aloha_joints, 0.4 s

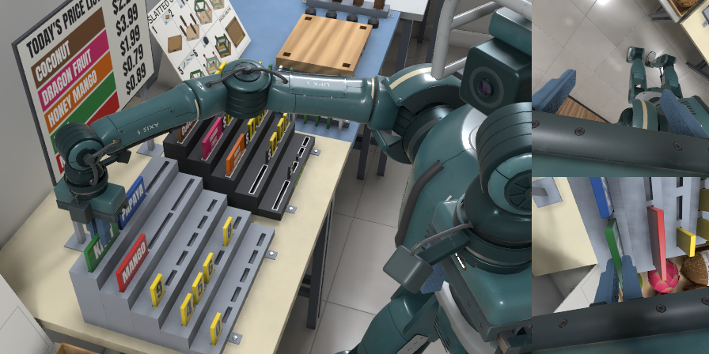R joints 97 17 -103 41 -78 88 -36, 634 -205 198, 0 0 -100, -86 51 0, 7. L joints 13 143 22 95 -30 111 -158, 269 318 543, 0 0 -100, 0 -100 0, 110. Torso joints 422. Base. Camera 516 598 1025, -17 -73 -67, -98 21 1
[0.231, 2.493, 0.378, 1.658, -0.518, 1.939, -2.762, 1.00, 1.696, 0.301, -1.796, 0.718, -1.355, 1.540, -0.634, 0.06, 0.422, 0.000, 0.000, 0.000]

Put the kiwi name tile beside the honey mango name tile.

[0.232, 2.493, 0.378, 1.658, -0.518, 1.939, -2.762, 1.00, 1.787, 0.273, -1.771, 0.649, -1.337, 1.653, -0.668, 0.00, 0.423, 0.000, 0.000, 0.000]
